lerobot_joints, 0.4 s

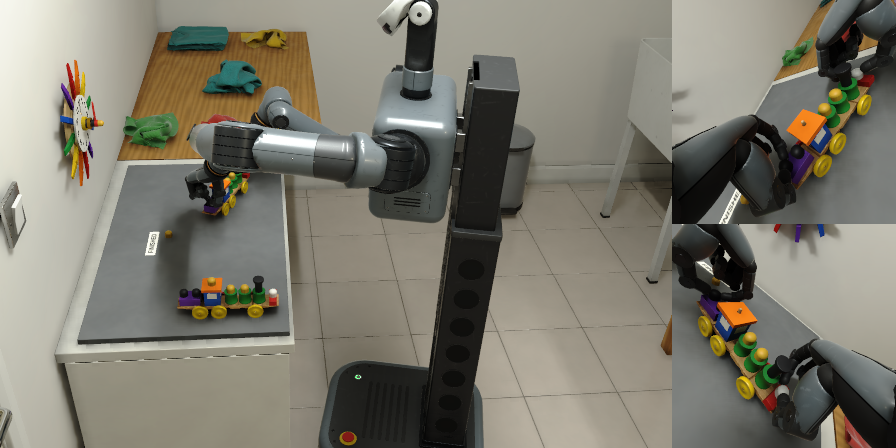R joints 3 18 -7 126 15 -88 8, 515 -244 63, 1 -1 -100, 98 17 1, 5, tips 17 30 108, 25 57 109, 6 45 67, -13 41 59. L joints 96 40 -101 92 -111 39 -123, 550 -55 64, 0 0 -100, -86 50 0, 5, tips 17 -30 107, 25 -58 109, 6 -45 63, -14 -43 56. Torso joints 612. Base. Camera 28 1480 1073, 10 -83 -55, -99 -14 3
{"right_j1.pos": 2.5, "right_j2.pos": 18.1, "right_j3.pos": -6.9, "right_j4.pos": 126.2, "right_j5.pos": 15.5, "right_j6.pos": -87.5, "right_j7.pos": 7.9, "right_grip.pos": 5, "right_thumb_x.pos": 17.2, "right_thumb_y.pos": 30.0, "right_thumb_z.pos": 107.8, "right_index_x.pos": 24.9, "right_index_y.pos": 57.5, "right_index_z.pos": 109.2, "right_middle_x.pos": 5.6, "right_middle_y.pos": 44.6, "right_middle_z.pos": 67.0, "right_ring_x.pos": -13.4, "right_ring_y.pos": 41.4, "right_ring_z.pos": 59.2, "left_j1.pos": 96.2, "left_j2.pos": 40.5, "left_j3.pos": -101.3, "left_j4.pos": 92.0, "left_j5.pos": -111.1, "left_j6.pos": 38.9, "left_j7.pos": -122.8, "left_grip.pos": 6, "left_thumb_x.pos": 17.3, "left_thumb_y.pos": -29.6, "left_thumb_z.pos": 107.4, "left_index_x.pos": 24.9, "left_index_y.pos": -57.8, "left_index_z.pos": 109.0, "left_middle_x.pos": 5.6, "left_middle_y.pos": -45.3, "left_middle_z.pos": 63.3, "left_ring_x.pos": -13.6, "left_ring_y.pos": -43.0, "left_ring_z.pos": 56.0, "t1.pos": 612.3, "forward.pos": 0.0, "left.pos": 0.0, "turn_left.pos": 0.0}

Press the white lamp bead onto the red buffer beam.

{"right_j1.pos": 1.9, "right_j2.pos": 17.9, "right_j3.pos": -7.2, "right_j4.pos": 125.4, "right_j5.pos": 15.1, "right_j6.pos": -86.2, "right_j7.pos": 7.7, "right_grip.pos": 0, "right_thumb_x.pos": 18.6, "right_thumb_y.pos": 39.0, "right_thumb_z.pos": 103.7, "right_index_x.pos": 23.9, "right_index_y.pos": 48.9, "right_index_z.pos": 103.6, "right_middle_x.pos": 5.6, "right_middle_y.pos": 43.6, "right_middle_z.pos": 68.0, "right_ring_x.pos": -13.4, "right_ring_y.pos": 41.4, "right_ring_z.pos": 60.2, "left_j1.pos": 95.5, "left_j2.pos": 39.8, "left_j3.pos": -101.5, "left_j4.pos": 91.2, "left_j5.pos": -111.7, "left_j6.pos": 38.4, "left_j7.pos": -122.6, "left_grip.pos": 0, "left_thumb_x.pos": 20.3, "left_thumb_y.pos": -47.6, "left_thumb_z.pos": 98.9, "left_index_x.pos": 23.4, "left_index_y.pos": -40.8, "left_index_z.pos": 96.9, "left_middle_x.pos": 5.6, "left_middle_y.pos": -44.3, "left_middle_z.pos": 65.3, "left_ring_x.pos": -13.6, "left_ring_y.pos": -42.0, "left_ring_z.pos": 58.0, "t1.pos": 612.2, "forward.pos": 0.0, "left.pos": 0.0, "turn_left.pos": 0.0}
